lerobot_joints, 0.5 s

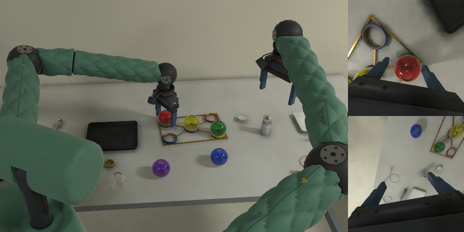R joints 108 8 -92 63 -75 98 -125, 909 105 292, 0 0 -100, 0 100 0, 110. L joints 114 66 -122 102 97 -78 32, 749 498 31, 0 0 -100, 0 100 0, 87. Torso joints 514. Camera -62 -555 1030, 51 62 -60, 78 -63 0
{"right_j1.pos": 107.6, "right_j2.pos": 8.3, "right_j3.pos": -91.8, "right_j4.pos": 62.6, "right_j5.pos": -75.1, "right_j6.pos": 98.2, "right_j7.pos": -124.8, "right_grip.pos": 100, "left_j1.pos": 113.9, "left_j2.pos": 66.1, "left_j3.pos": -122.1, "left_j4.pos": 101.9, "left_j5.pos": 96.8, "left_j6.pos": -78.1, "left_j7.pos": 32.5, "left_grip.pos": 79, "t1.pos": 514.1}

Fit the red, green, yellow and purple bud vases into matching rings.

{"right_j1.pos": 107.6, "right_j2.pos": 8.2, "right_j3.pos": -91.8, "right_j4.pos": 62.6, "right_j5.pos": -75.2, "right_j6.pos": 98.2, "right_j7.pos": -124.7, "right_grip.pos": 100, "left_j1.pos": 113.6, "left_j2.pos": 66.1, "left_j3.pos": -122.1, "left_j4.pos": 101.7, "left_j5.pos": 96.7, "left_j6.pos": -77.8, "left_j7.pos": 32.3, "left_grip.pos": 48, "t1.pos": 514.1}
